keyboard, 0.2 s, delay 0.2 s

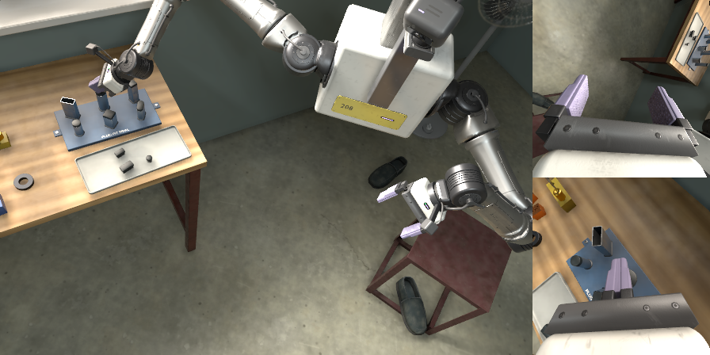R -356 1058 916, -75 66 0, 1 1 100, 0. L 457 858 449, -56 83 -4, -63 -40 67, 94. Camera 1175, 14 85 51, 99 -16 0

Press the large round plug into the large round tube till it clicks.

R> r3 w1
